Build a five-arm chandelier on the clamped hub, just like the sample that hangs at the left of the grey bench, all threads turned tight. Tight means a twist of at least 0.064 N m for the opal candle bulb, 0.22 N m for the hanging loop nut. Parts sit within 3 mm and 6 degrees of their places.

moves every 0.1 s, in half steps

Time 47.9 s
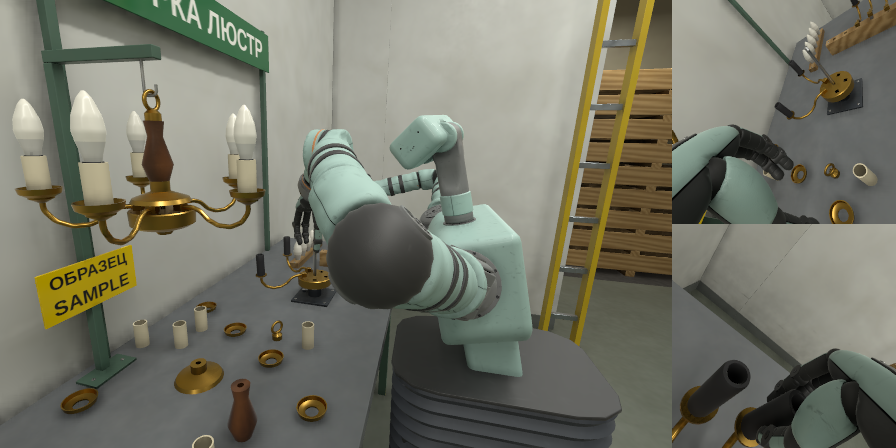C514 R543593595500600500547500588016t512523604i520553606m505552604e602532551 L487551406500600500550500413046t513490605i520431605m505431605e508526315

R502462498
R502464498
R502470498
hold
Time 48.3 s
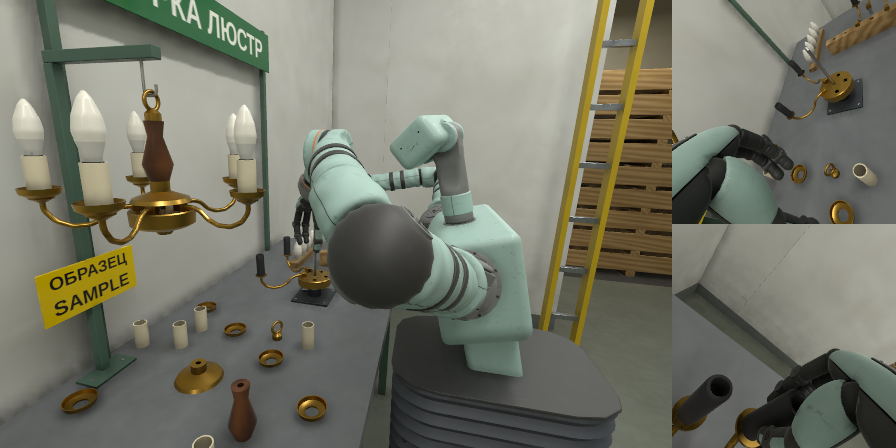C514 R543586595500600500547500588016t512524604i520553606m505552604e603531550 L487551406500600500550500413046t513490605i520431605m505431605e508526315

R502492498
hold
hold
R501492492502494500500
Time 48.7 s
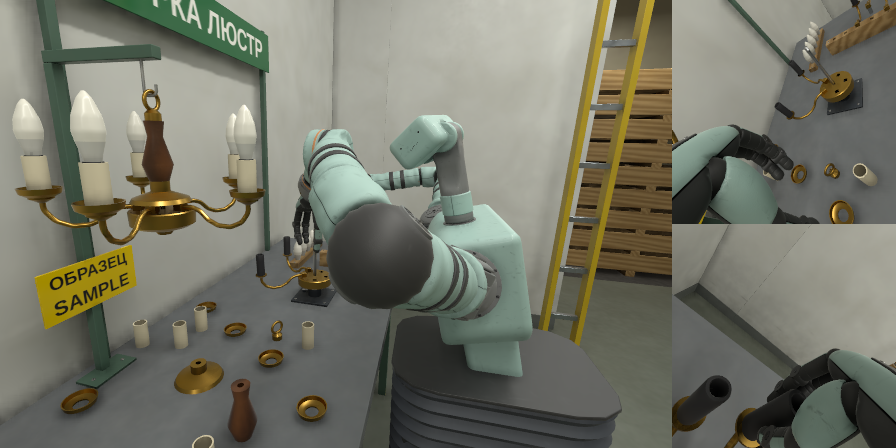C514 R543586595500600500547500588016t512523604i520553606m505552604e603531550 L487551406500600500550500413046t513490605i520431605m505431605e508526315

R501486486502488500500
R497476474500482500500e515500494
R496468464498474500500e523500492
R493466456498468500500
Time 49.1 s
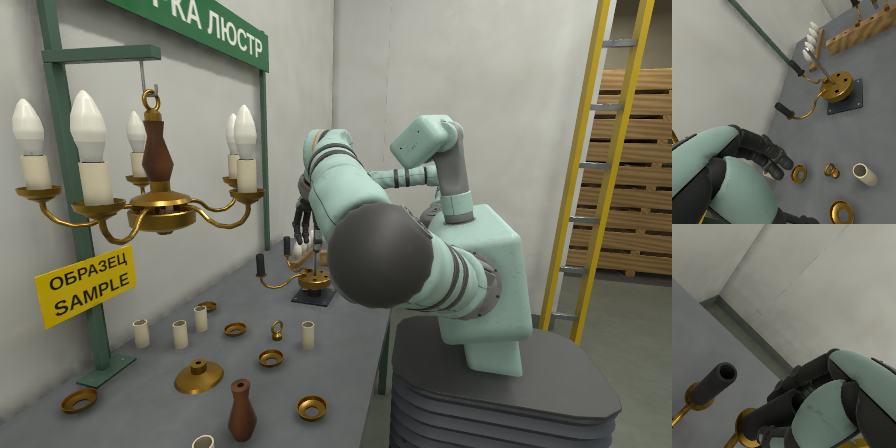C514 R542581589500600500531500595016t512523604i520553606m505552604e607531548 L487551406500600500550500413046t513490605i520431605m505431605e508526315

R491466451500464502500
R487468449500462502500
R485470449498462500500
R482472448498464500500
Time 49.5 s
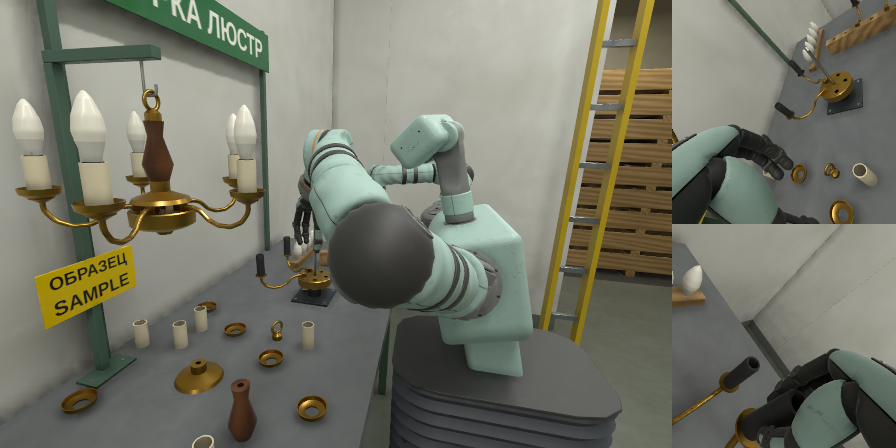C514 R539575578500600500503500600016t512523604i520553606m505552604e613530545 L487551406500600500550500413046t513490605i520431605m505431605e508526315

R482474448500464500500
R482476448500462500500e512510499
R482478448498462500500e508512501
R480478448498464500500e504510502
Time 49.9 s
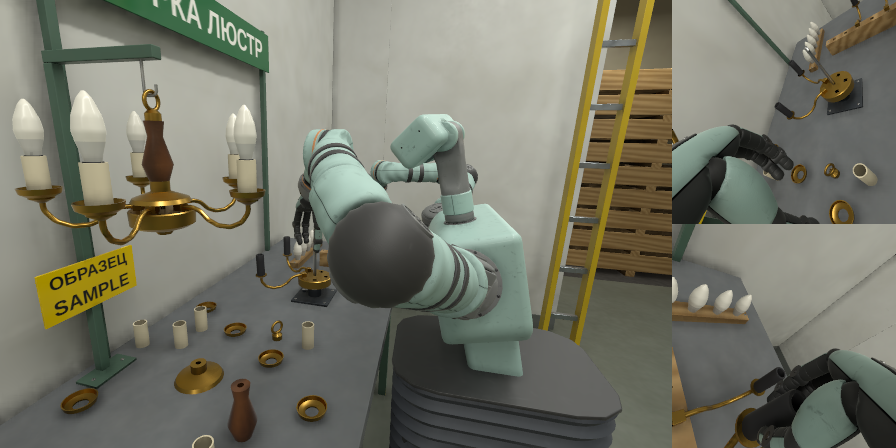C514 R534571567500600501475499597016t512523604i520553606m505552604e616531544 L487551406500600500550500413046t513490605i520431605m505431605e508526315

R478480446498464500500
R478484446498462500500
R478484446498462502500
R478484446498462502500
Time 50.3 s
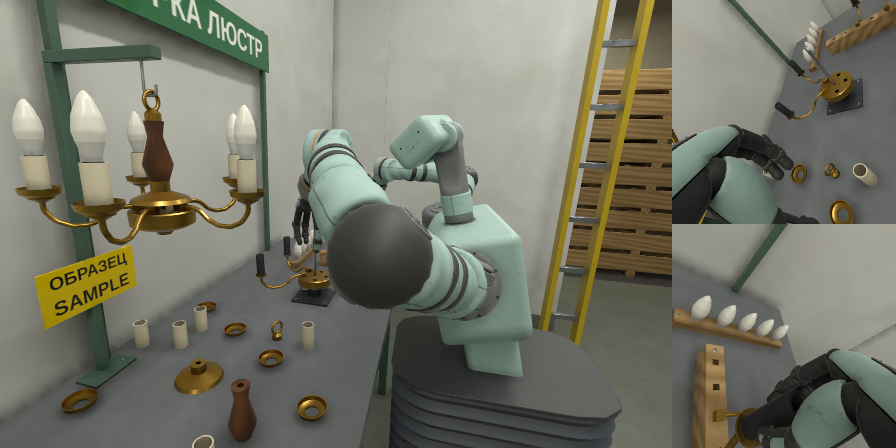C514 R529568555499600500449499586016t512523604i520553606m505552604e616532544 L487551406500600500550500413046t513490605i520431605m505431605e508526315

R478486446498462500500
R478488446498462500500
R478490444498464500500e483510514
R478490444498464500500e480510516
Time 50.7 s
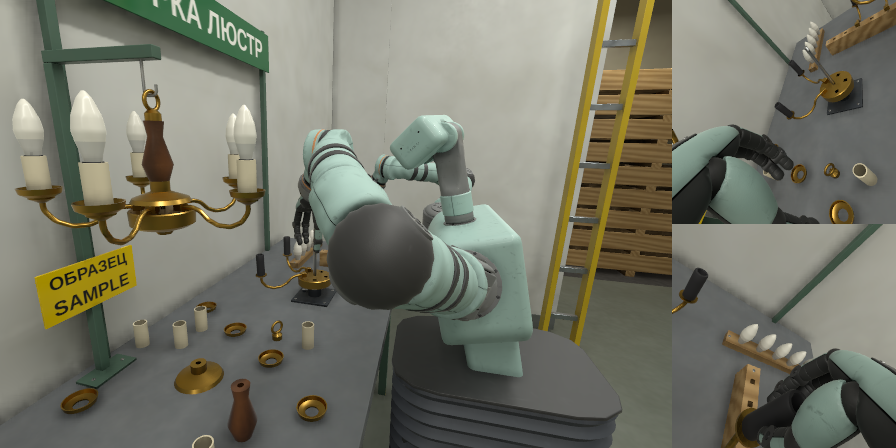C514 R524566543499600500427500568016t512523604i520553606m505552604e614534546 L487552406500600500550500413046t513490605i520431605m505431605e508526315

R478492444498462500500
R478494444500462500500
R480494444498462500500
R480496444498462500500
